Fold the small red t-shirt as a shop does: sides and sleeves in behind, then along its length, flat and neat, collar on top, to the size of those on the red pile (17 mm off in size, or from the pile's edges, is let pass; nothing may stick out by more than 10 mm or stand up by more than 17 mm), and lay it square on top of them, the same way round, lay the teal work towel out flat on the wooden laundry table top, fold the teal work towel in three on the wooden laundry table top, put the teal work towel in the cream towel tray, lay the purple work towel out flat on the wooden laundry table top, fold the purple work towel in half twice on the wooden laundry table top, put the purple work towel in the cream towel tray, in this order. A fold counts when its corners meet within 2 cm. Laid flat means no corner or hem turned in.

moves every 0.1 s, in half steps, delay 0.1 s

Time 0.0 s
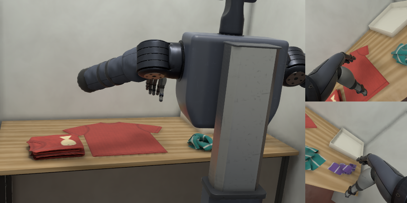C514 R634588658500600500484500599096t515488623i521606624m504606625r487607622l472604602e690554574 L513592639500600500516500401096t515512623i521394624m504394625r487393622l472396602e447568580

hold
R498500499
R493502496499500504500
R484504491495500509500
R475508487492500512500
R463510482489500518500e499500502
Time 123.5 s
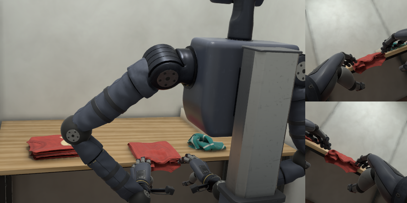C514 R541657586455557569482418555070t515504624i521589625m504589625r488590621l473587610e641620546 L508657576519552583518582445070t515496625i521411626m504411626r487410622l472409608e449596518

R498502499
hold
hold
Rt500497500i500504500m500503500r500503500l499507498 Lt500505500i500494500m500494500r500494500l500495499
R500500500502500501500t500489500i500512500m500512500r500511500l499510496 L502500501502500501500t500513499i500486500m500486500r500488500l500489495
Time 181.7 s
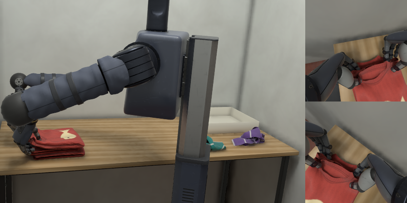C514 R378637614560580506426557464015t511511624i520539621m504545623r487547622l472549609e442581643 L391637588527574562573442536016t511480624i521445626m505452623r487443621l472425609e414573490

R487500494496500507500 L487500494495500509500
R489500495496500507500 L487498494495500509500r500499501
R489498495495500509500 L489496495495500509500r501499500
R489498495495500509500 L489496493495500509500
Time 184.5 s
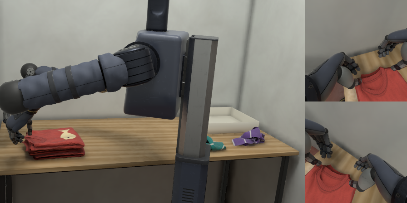C514 R372626612533594494412528461045t515516624i521577626m504575625r487576622l472580610e450585654 L383627584508587549589472536016t511480624i521445626m505452623r488443622l472425609e411565491

R534478526500508508500 L515486506492522506500
R540480529502508509500 L514484508490524506500
R541480532502508509500 L514486508490524508500e493474504
R544484530499508510500 L515488506490524508500
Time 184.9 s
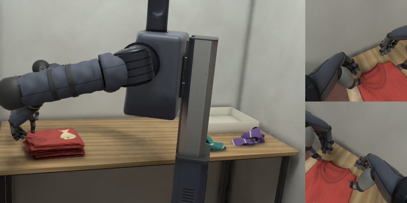C514 R379622618526596493409523466050t515514624i521579626m504579625r487580621l473582609e459586664 L386624585510590542595478524016t511480624i521445626m505452623r488443622l472425609e410562492

R544488530499510510500 L513490506490524508500
R544492530502510507500 L513492506491526510500
R544492530503510505500 L513496506493526511500
R544494529503510505500 L513500506497524512500
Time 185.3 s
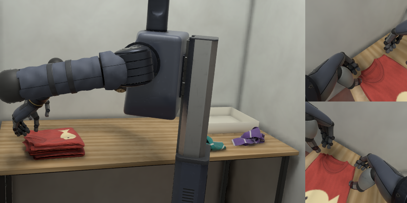C514 R388619624519598492405516473050t515514624i521579626m504579625r487580621l473582609e470587673 L389622587511594533599486507016t511480624i521445626m505452623r488443622l472425609e409558493

R544496530503510505500 L513500506498524514500
R545496531503510505500 L513500506500524515500
R545494531503510505500 L512500508500524515500
R544496529503510505500 L514500508500524515500e500494494
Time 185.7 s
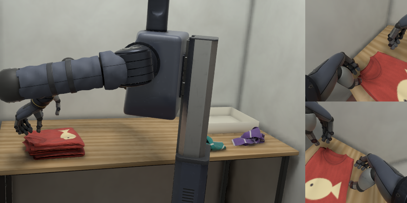C514 R399618632513599493402512481050t515514624i521579626m504579625r487580621l473582609e485585681 L392622588507595529599497487016t511480624i521445626m505452623r488443622l472425609e409558491

R544498530503510505500 L512500508500522515500e499490498
R545498531501510504500 L512500509500524515500e501498498
R545496531501510504500 L510500509500524515500e501500496
R548496530503510505500 L510502509500524515500
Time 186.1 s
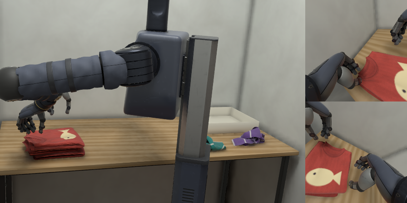C514 R407617638509599494401508488050t515514624i521579626m504579625r487580621l473582609e494582686 L394622590502596528596506471016t511480624i521445626m505452623r488443622l472425609e409557491

R548496530503510505500 L510502509500524515500
R545498531503510505500 L512504509500524515500
R545498531503510505500 L510504509500524515500
R548498530502510507500 L508504510500522515500
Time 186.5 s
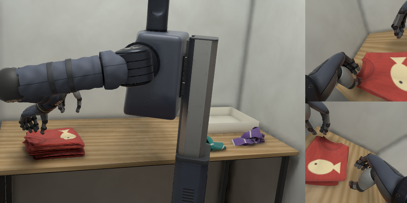C514 R418616645504600495400504497050t515514624i521579626m504579625r487580621l473582609e510570693 L396623592496596528586517453016t511480624i521445626m505452623r488443622l472425609e409557490

R548498530502512507500 L508504510500522516500
R548498530503512505500 L509504511500524516500e499496504
R548498530503510505500 L509506511498524514500e498492501
R548498530503510505500 L508508510498524514500
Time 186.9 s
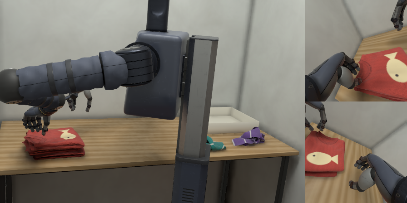C514 R427616651499600497400499505050t515514624i521579626m504579625r487580621l473582609e518556697 L398623594490595529576526440016t511480624i521445626m505452623r488443622l472425609e409557490

R547498527503510505500 L508508510500524515500
R547500525503510505500 L506508510501522513500
R545500525503508505500 L504508509501520513500
R539498523501508504500 L504508509499518510500
